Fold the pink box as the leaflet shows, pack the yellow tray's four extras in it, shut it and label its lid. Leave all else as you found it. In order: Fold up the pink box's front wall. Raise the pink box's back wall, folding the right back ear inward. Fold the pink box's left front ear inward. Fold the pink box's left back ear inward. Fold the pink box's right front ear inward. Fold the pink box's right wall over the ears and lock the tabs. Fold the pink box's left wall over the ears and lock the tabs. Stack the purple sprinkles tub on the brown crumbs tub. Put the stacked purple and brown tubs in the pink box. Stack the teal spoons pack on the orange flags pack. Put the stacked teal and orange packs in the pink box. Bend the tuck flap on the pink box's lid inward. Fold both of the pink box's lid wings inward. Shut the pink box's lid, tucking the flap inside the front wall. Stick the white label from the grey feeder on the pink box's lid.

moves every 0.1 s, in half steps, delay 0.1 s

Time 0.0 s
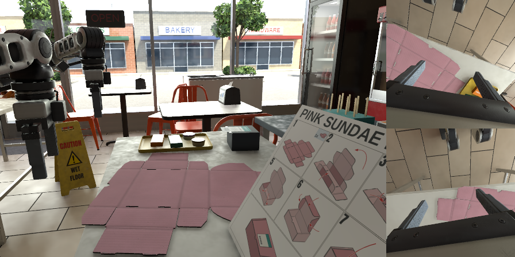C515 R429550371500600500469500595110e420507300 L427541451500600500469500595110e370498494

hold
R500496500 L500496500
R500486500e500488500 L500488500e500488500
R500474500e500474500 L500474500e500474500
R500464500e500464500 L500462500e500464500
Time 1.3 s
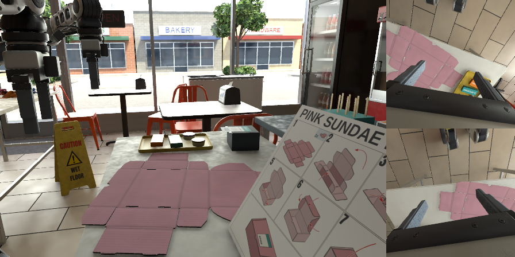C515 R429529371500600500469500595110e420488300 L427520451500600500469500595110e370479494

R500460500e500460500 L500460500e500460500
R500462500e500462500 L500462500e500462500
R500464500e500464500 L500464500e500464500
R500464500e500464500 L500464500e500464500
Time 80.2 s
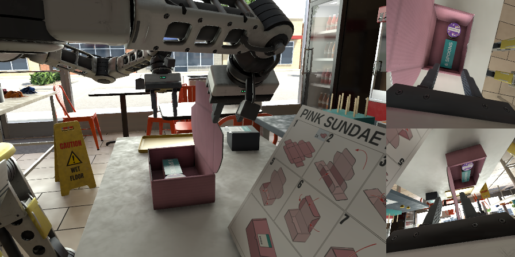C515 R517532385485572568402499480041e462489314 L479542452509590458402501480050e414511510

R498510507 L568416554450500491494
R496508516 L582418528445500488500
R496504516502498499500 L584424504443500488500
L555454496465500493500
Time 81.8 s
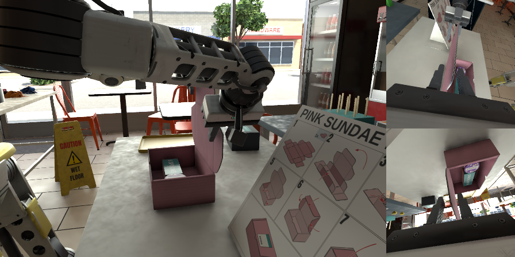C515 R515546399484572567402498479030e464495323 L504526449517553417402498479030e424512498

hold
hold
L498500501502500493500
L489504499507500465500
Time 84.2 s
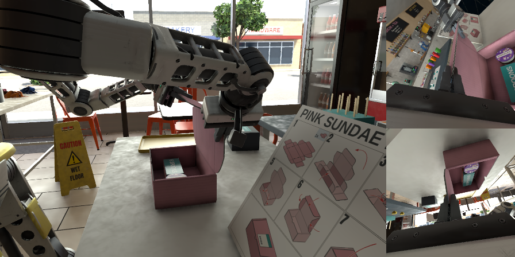C515 R515546399484572568402498479002e464495323 L497530448563527427452587490017e395538501

L485484523495500520500
L468478542498502509500
L457478555505506488500
L454484560513516470500
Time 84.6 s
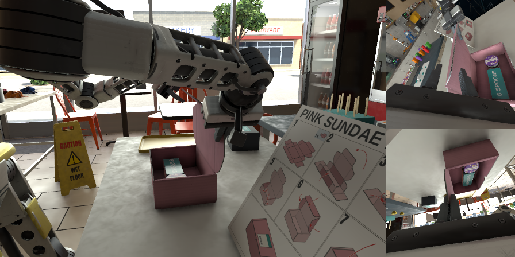C515 R515546399484572568402498478002e464495323 L494526453557535426437576487040e396533505

L468492550523530455500
L489502536533544444500
L506508523541554435500
L515514519544560432500
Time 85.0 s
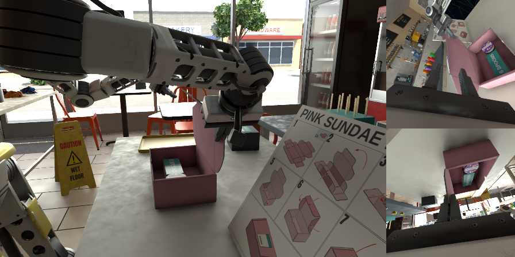C515 R515546399484572567402498479002e464495323 L487525464551530419464592512040e392533508

L517518516548562431500
L517518516548562431500
L517520518548562431500
L520520522548562431500
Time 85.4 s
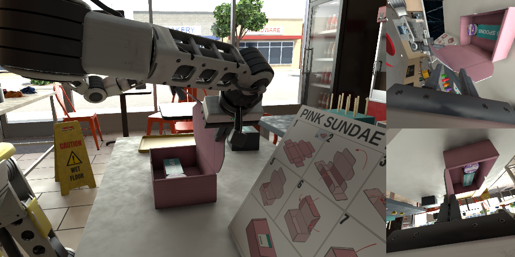C515 R515546399484572568402498478002e464495323 L490528468528540413526584547040e407527505

L521520523548562431500
L521520523548562431500
L523520525548562431500
L523520525545558434500
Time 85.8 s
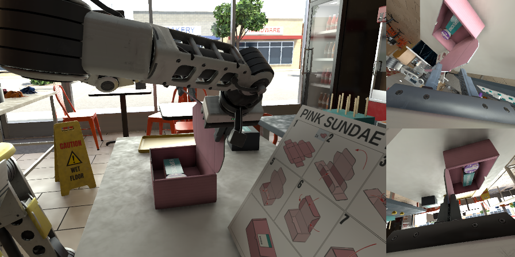C515 R515546399484572568402498478002e464495323 L495533473514560421582537542040e419516502

L514512515528536459500
hold
L500500500501502498500
hold
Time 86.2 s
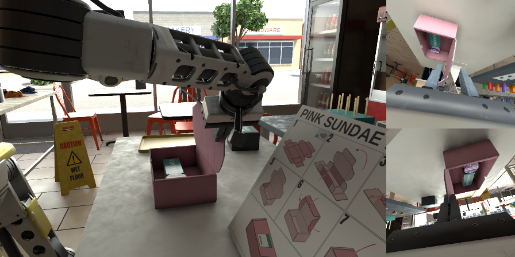C515 R515546399484572568402498478002e464495323 L498535476513572432598502521040e422512501

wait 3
R500498500
hold
hold
L505522480499500498495
L510544460501500498490
L512552451501502498500
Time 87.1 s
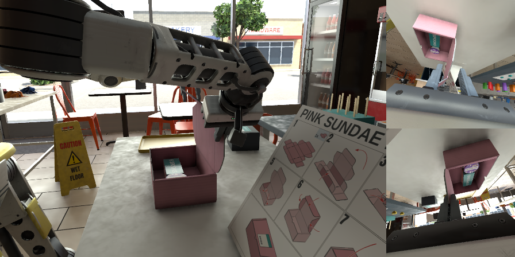C515 R515546399484572567402498478002e464495323 L499537475514572432598501521034e422514501

L511546458
L506528476499500498500
L502508491499500498470
hold
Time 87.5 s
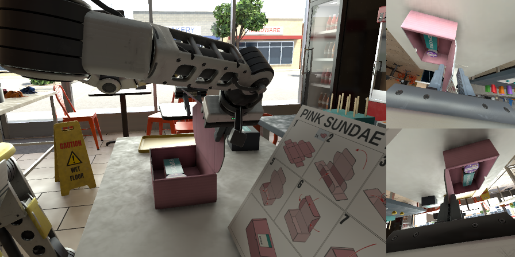C515 R515546399484572567402498478002e464495323 L501547466514572432598500520030e422519496

hold
hold
R498500499500504500500 L500500500500496500500
R492500500499526498500 L495502497501474498500
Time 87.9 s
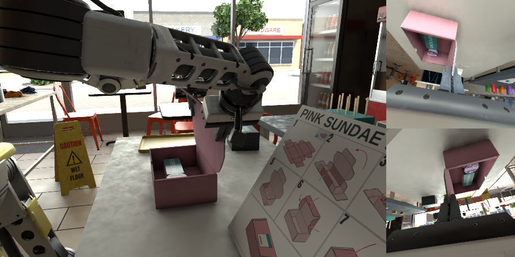C515 R515546399485572568402499479002e464495322 L501546466514572432598500520002e422519496

R485500500500548494500 L487502497501452496500
R482498501500552494500e470472434 L484500494499450496500
R486498502501544498500e481462461 L488500493499458498500e447526525
R492500502502536499500e490462478 L492500494500464500500
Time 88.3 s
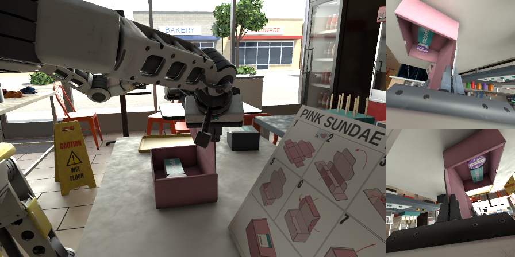C515 R512546399510572569401503511002e459492310 L498547465537571440587497550002e410527501

R493500504500534500500e495464489 L492502494498466501500
R491500505500534500500e497462497 L494502493498466501500e473530491
R490500503502534499500e500462500 L494500493500466500500e477532483
R490502503500532500500e501476502 L494502493500468500500e478526487
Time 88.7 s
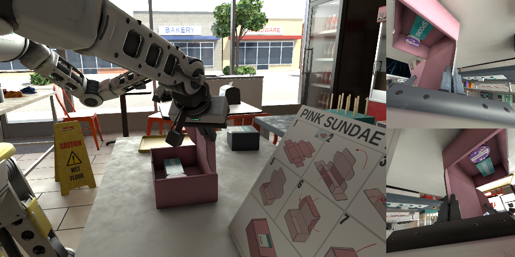C515 R510546399528571565407503537002e458484307 L497547464552570451570497571002e402532503

R491500506500532500500e499504498 L494502493500468500500
R492502508502534499500e501530496 L496502493500466500500
R494502508502534499500e499542498 L495502491499468498500e496508493
R493502506502532499500e501546502 L495502489499468498500e491520484
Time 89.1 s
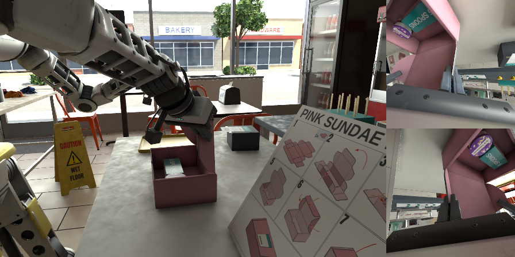C515 R508546400544570557420503559002e457484306 L495547463563570466550497587002e398537501

R493502506502532499500e503546510 L495502489498468499500
R490504509503546495500e506566523 L492504486499456496500
R485506512506566490500e513586550 L489508480497436490500
R479508514511576487500e521582577 L485508475495428483500
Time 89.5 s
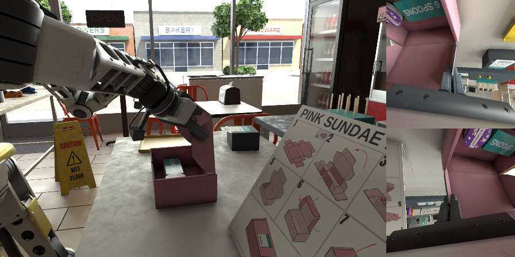C515 R506547401563567540443503582002e457495308 L494547461574567488518497598002e395542496

R481508513514570484500e520568590 L486510477494432479500
R480510510515554479500e509556574 L485512481494448477500
R478514504512530474500e497546542 L479516485497472472500
R475518498510512468500e488542518 L475520490502490468500
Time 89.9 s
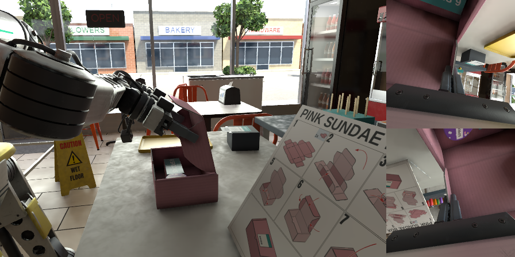C515 R501548404584553512487498599002e461511324 L490548457582553523472502596002e392552478

R472522495509504464500e484540509 L473524491507498465500
R474526495508500461500 L473528493508500461500
R474530495507498457500 L474532495510502458500
R473532493505498457500 L474534495512504460500
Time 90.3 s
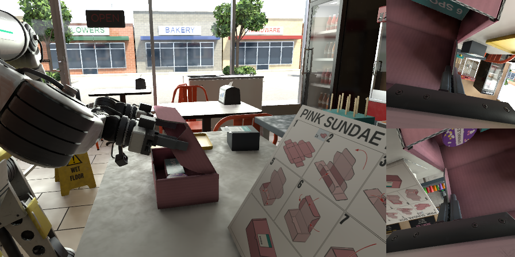C515 R495553403596526513488495599002e458519327 L484553455593525527471506595002e375556476

R478530494504498462500e484536517 L478532496511504464500
R484524496503498472500 L484526494507504473500
R493512498501498487500 L493514496
R498502501499500498500
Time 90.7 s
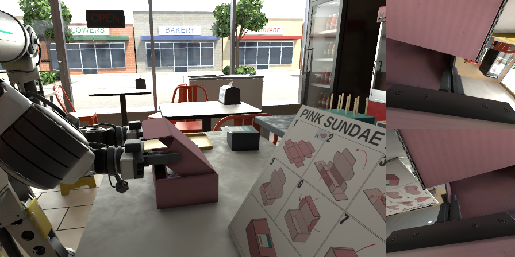C515 R491559402599500516484495599002e454527330 L480559454597500525475505597002e363557474

hold
hold
L499504498501500502518
hold
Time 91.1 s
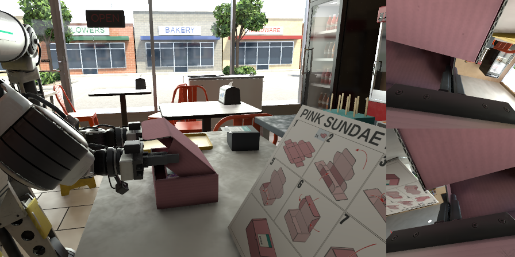C515 R491559402599500516484495599002e453528330 L480559454597500525475505597005e363557474

hold
R500500500500500500500 L502498501498500501500
L498498501
L469498494502502499500
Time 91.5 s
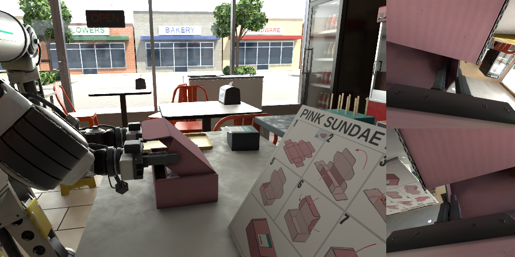C515 R491559402599500516484495599002e453528330 L480559454597500525475505597020e363557474

L441500489504504501500
L440494508508512508500
L457486532511522518506
L479472539514530523500e489438621
